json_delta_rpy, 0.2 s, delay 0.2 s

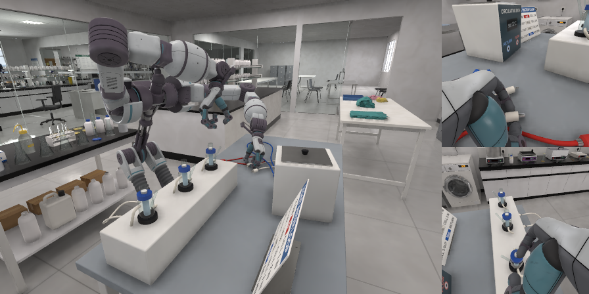R 650 -71 1124, 48 6 -88, -24 -95 -19, 19, tips 25 31 133, 26 86 135, 9 55 92. L 624 179 852, -21 -45 -87, -91 43 0, 12, tips 26 -36 132, 26 -82 135, 9 -54 93. Base. Camera 1251 -766 1360, -62 71 -33, 76 65 -2

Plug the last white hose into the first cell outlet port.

{"left": {"position": {"x": 2.2, "y": -0.6, "z": 1.5}, "rotation": {"roll": 0.1, "pitch": 0.1, "yaw": -3.6}, "grip": 0.07, "thumb": {"thumb_x": -0.3, "thumb_y": 4.1, "thumb_z": -0.1}, "index": {"index_x": 0.8, "index_y": 3.9, "index_z": -0.1}}}
